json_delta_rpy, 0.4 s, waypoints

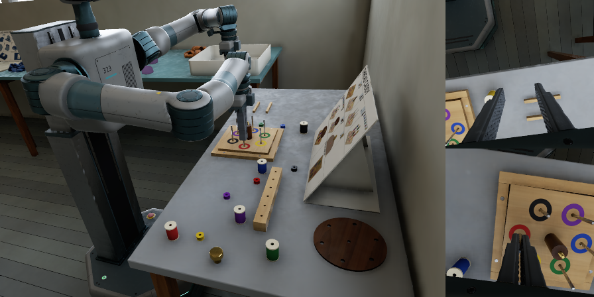R 514 89 65, 0 0 -100, 1 100 0, 4. L 374 427 162, 0 0 -100, 0 100 0, 52. Base. Camera 810 -837 583, -33 80 -50, 94 33 -10

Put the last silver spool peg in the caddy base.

{"right": {"position": {"x": 0.0, "y": 0.0, "z": -18.0}, "rotation": {"roll": -0.1, "pitch": -0.1, "yaw": 0.5}, "grip": 0.00}, "left": {"position": {"x": 1.5, "y": 0.3, "z": -0.5}, "rotation": {"roll": 0.1, "pitch": 0.1, "yaw": -0.4}}, "base": {"forward": -0.4, "left": -0.3, "turn_left": 0.0}}
